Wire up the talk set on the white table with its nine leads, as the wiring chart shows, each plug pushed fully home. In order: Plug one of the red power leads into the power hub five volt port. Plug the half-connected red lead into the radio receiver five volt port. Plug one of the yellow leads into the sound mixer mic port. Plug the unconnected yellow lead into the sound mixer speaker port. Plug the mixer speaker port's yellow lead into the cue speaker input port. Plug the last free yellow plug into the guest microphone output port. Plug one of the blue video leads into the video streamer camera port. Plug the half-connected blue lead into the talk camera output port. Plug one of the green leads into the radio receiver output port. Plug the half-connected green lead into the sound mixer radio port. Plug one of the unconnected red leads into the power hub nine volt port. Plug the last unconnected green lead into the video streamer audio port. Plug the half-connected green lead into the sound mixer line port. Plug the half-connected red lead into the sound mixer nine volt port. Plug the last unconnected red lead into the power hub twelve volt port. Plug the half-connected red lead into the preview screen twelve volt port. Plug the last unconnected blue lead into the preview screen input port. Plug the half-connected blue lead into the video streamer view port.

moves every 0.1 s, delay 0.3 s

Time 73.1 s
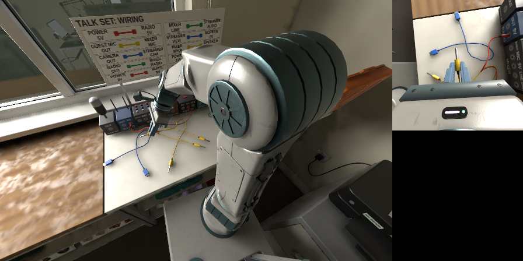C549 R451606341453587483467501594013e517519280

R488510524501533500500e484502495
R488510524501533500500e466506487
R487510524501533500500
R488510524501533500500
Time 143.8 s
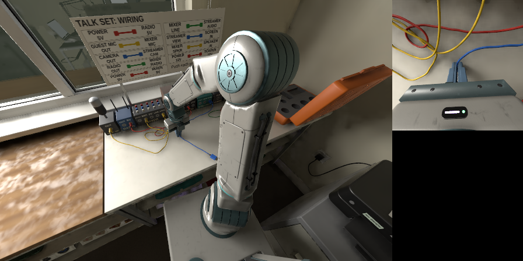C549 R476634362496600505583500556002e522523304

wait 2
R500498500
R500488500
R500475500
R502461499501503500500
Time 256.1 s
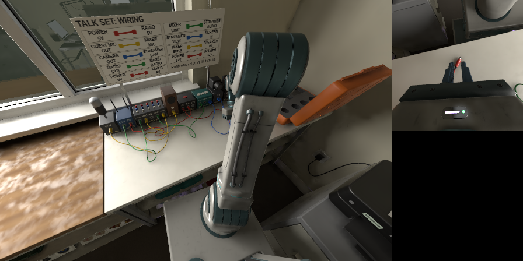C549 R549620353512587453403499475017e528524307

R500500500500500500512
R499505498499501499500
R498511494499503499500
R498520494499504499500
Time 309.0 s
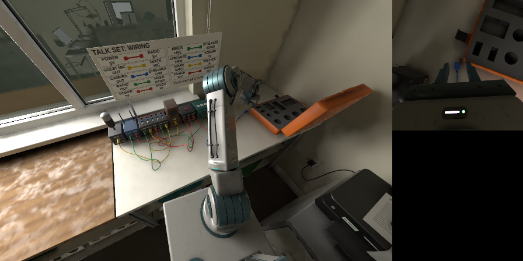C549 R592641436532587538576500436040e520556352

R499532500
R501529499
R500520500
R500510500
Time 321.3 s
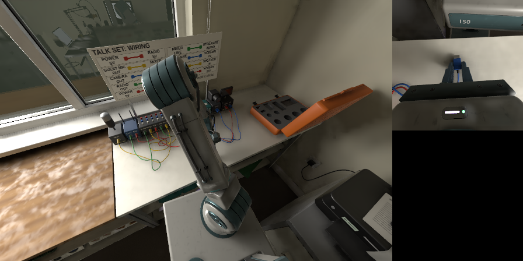C549 R523656341523586455411500454018e486537317

R500439502500497500500
R499448510500489500500
R499461517499479499500
R498481523499472499500
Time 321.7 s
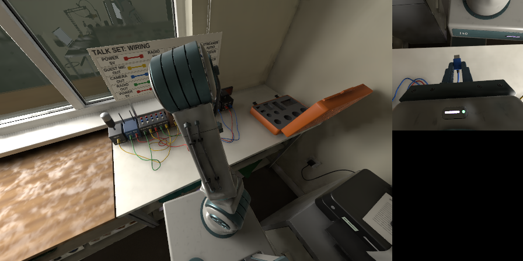C549 R523635341523587456411500454018e497526302

R498498526499469499500
R499507527499468499500
R498509527500468500500
R498509526501468500500
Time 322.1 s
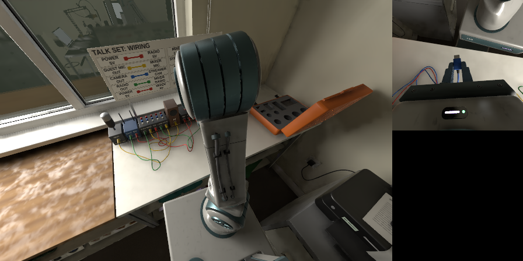C549 R522619347533587463426500433018e506522294

R498509526501468500500
R498509526500468500500
R498509526500468500500
R498509526500468500500
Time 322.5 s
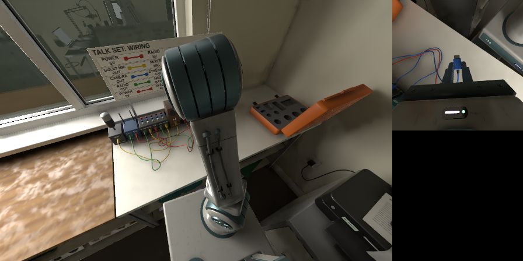C549 R522622358547586481462500407018e501524296

R498509526500468500500
R498509526500468501500
R498509526500468501500
R498509526500468500500
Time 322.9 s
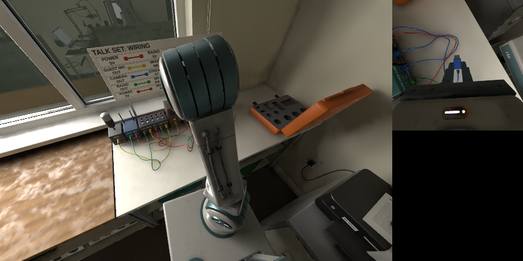C549 R521626369551586503507500400018e501524296

R498509526501468500500
R498509526500468501500
R498509526500469501500
R498509526500469500500
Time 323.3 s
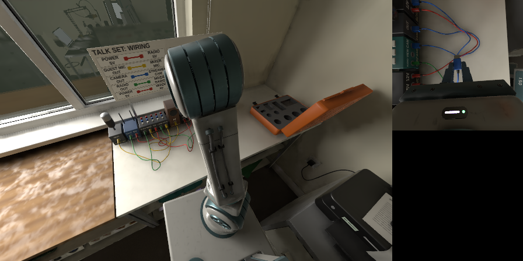C549 R520630380544586525550499414018e503524297

R498509525501468500500
R499508524500469501500
R499508524500471501500
R499507522500474500500e525503519
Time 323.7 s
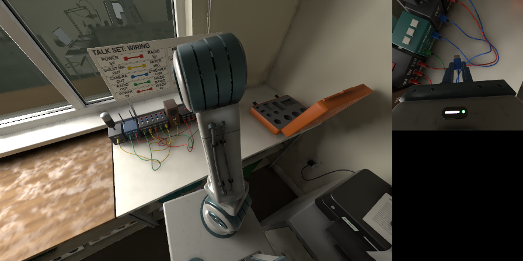C549 R519633391529586541583499444018e505524301

R499506519500476500500e526504517
R499506517500478500500e531505517
R500506518500478500500e536506518
R499506518500478500500e539508519
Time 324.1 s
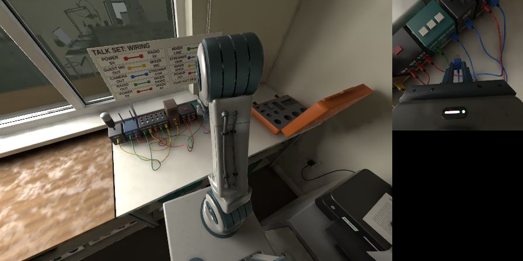C549 R519637400509586549598500482018e514525308

R499507518500477501500e541511520
R498510519500477501500e541515522
R498514519501479501500e539518524
R497518514501486500500e528517522
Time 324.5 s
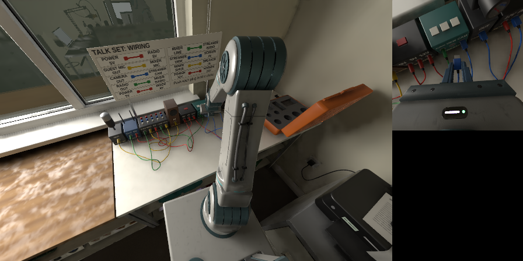C549 R518639408494587550599499513018e527527316

R498519508500494500500
R498513504500498500500
hold
hold
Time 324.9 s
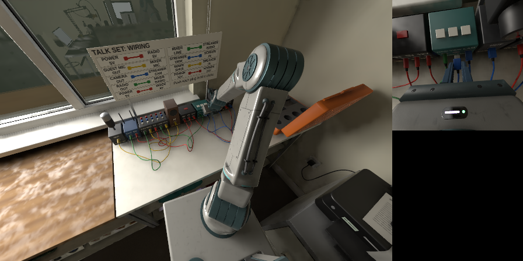C549 R518645415480586546592500540018e541534325

R500500499
hold
hold
R499500501
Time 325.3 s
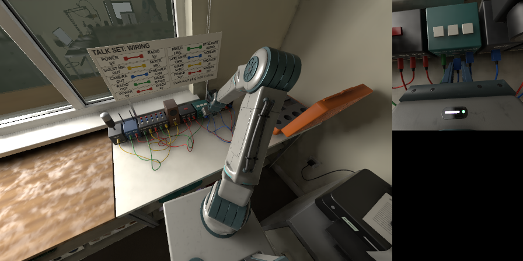C549 R517648416479586546591500541018e543536328

R498501502
R498502503
R498501504
R497500506
R497500506
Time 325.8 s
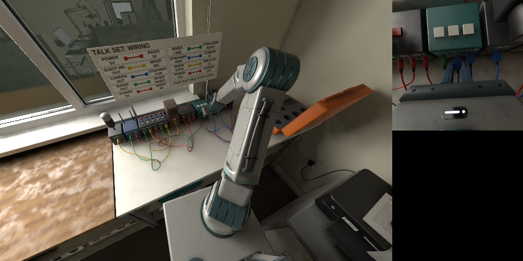C549 R517648416479586546591500541018e543536328

R497501506
R497501507
R496501508
R496501510
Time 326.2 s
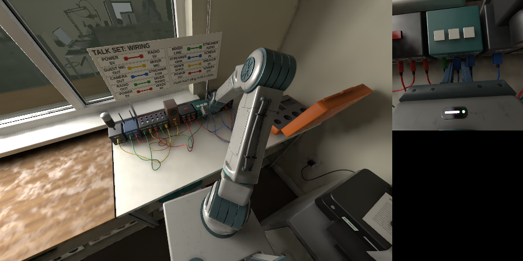C549 R516648418479586546591500541018e542537330

hold
R500501501500500500500
R500501500501500500500
hold
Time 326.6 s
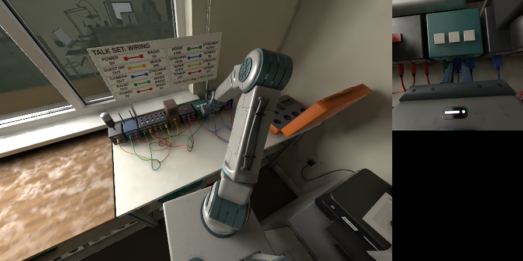C549 R515648420479587545591500541018e541537331

hold
hold
hold
R499501501500500500515
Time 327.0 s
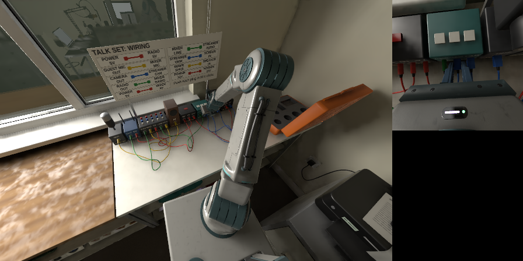C549 R515648419479586546591500541018e541537330

R499501501500500500506
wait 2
R501499500
hold
R501498499
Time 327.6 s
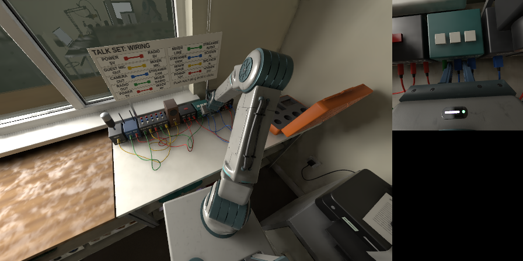C549 R515649419479586546591500541024e541537330

R502491495
R500484490
R490481485
R477484482
